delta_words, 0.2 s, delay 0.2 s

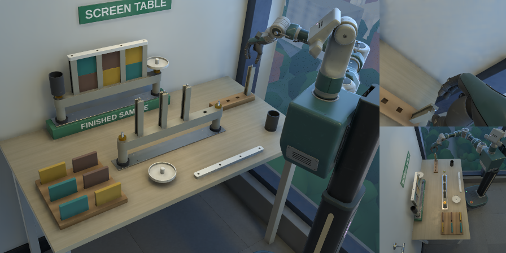R 355 852 1755, -2 100 2, -58 -3 82, 39, tips 15 20 125, 23 74 125, 6 74 125, -10 41 66, -21 39 59. Base. Camera 1073, 4 58 81, 100 -7 0

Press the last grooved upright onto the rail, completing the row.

R right 3 down 2 away 3 tipaway 0 close 1t500500500i500500500m499500500r500500500l500500500 B500500500
